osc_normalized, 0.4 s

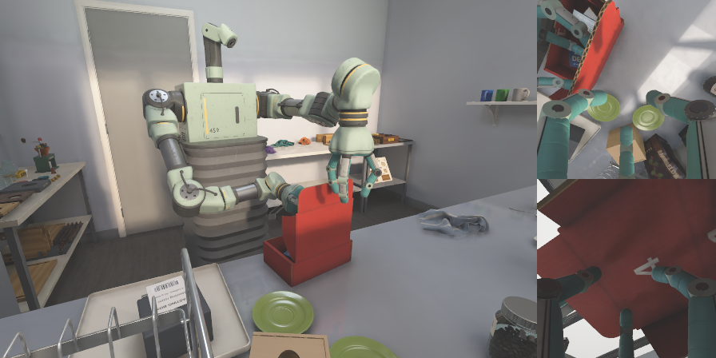R 559 89 952, 100 4 -7, -7 87 -50, 70, tips 0 -43 146, 37 21 146, -37 21 146. L 650 91 1039, 0 0 -100, 47 88 0, 56, tips 0 36 146, 31 -18 147, -31 -18 147. Base. Camera 1069 -345 1238, -84 46 -27, 48 87 -2

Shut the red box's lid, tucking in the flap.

[0.000, 0.000, 0.000, 0.000, 0.000, 0.000, 0.01, 0.000, 0.000, 0.000, 0.000, 0.000, 0.000, 0.000, 0.000, 0.000, -0.011, 0.002, -0.004, 0.000, 0.000, 0.000, 0.21, 0.000, 0.000, 0.000, 0.000, 0.000, 0.000, 0.000, 0.000, 0.000, 0.000, 0.000, 0.000]
